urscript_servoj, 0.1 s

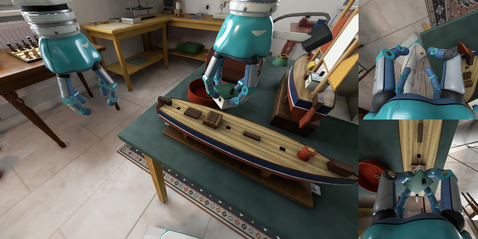R joints 80 27 -77 97 82 -85 -33, 406 -28 171, 1 1 -100, -47 88 1, 31, tips 0 -22 120, 27 0 121, 0 22 121, -26 0 121. L joints 63 65 -74 125 -104 80 78, 356 250 145, 0 0 -100, 100 8 0, 53, tips 0 33 123, 33 0 123, 0 -34 123, -33 0 123. Torso joints 482. Base. Head 12 44. Camera 157 17 319, 70 15 -70, 21 -98 0
servoj([1.3952, 0.4675, -1.3383, 1.6907, 1.4239, -1.4749, -0.5699]) # right
rq_move(193) # right
set_thumb([0.000, -0.022, 0.120]) # right
set_index([0.027, 0.000, 0.121]) # right
set_middle([0.000, 0.022, 0.121]) # right
set_ring([-0.026, 0.000, 0.121]) # right
servoj([1.0923, 1.1406, -1.2838, 2.1895, -1.8066, 1.3919, 1.3681]) # left
rq_move(147) # left
set_thumb([0.000, 0.033, 0.123]) # left
set_index([0.033, 0.000, 0.123]) # left
set_middle([0.000, -0.034, 0.123]) # left
set_ring([-0.033, 0.000, 0.123]) # left
set_torso([0.482])
set_base([0.000, 0.000, 0.0000])
set_head([0.2098, 0.7678])

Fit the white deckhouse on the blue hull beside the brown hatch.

servoj([1.4050, 0.4239, -1.3490, 1.6391, 1.4181, -1.4611, -0.7321]) # right
rq_move(223) # right
set_thumb([0.000, 0.004, 0.103]) # right
set_index([-0.014, -0.002, 0.092]) # right
set_middle([-0.001, -0.014, 0.096]) # right
set_ring([0.015, -0.002, 0.092]) # right
set_middle([0.000, -0.034, 0.124]) # left
set_base([0.000, 0.000, 0.0001])
